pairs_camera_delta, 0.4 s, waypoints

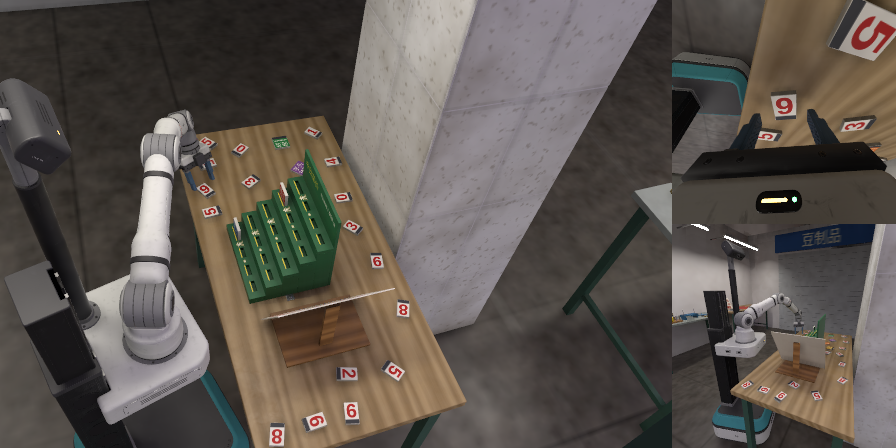R -456 -145 2049, 20 81 55, 67 -52 53, 66. Base. Camera 1572, 11 -63 -77

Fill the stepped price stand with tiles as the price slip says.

position x=+1 y=+5 z=+7 rotation rx=+0.6 ry=-0.2 rz=+0.3
